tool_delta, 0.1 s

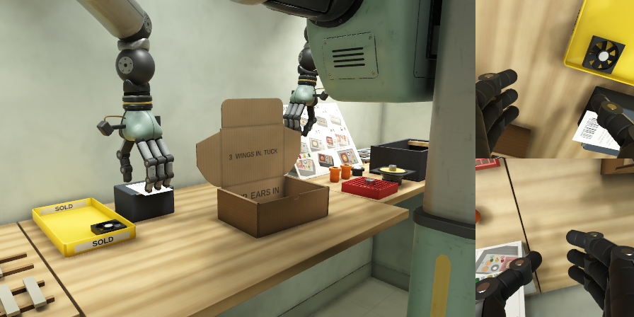R 204 130 1163, -13 99 -9, -79 -15 -59, 27, tips 0 -24 145, 23 21 146, 0 21 146, -23 22 147. L -205 185 744, 0 100 0, -80 0 60, 82, tips 0 50 145, 23 -49 147, 0 -49 147, -23 -49 146. Base. Camera 321, 0 19 98, 100 0 0

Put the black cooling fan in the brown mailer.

R500500500500500500501t500500500i500500500m500500500r500500500 L520556503499500512501t500500500i500500500m500500500r500500500 B500500500
